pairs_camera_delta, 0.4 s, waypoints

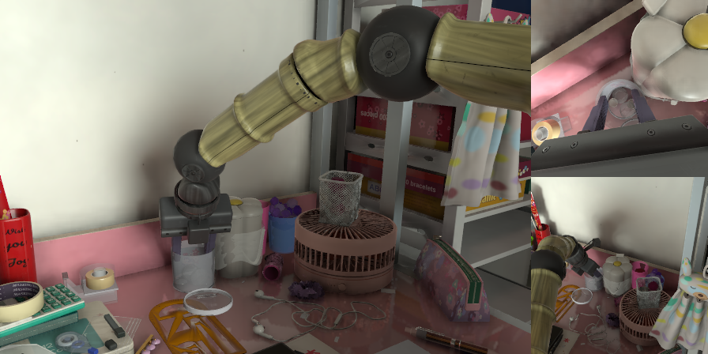R -127 129 848, -15 71 68, 96 -5 27, 42. Camera 394, 2 -97 -24

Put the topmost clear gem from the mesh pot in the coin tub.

position x=-50 y=+4 z=-13 rotation rx=+0.3 ry=-23.5 rz=-5.9 grip=+4
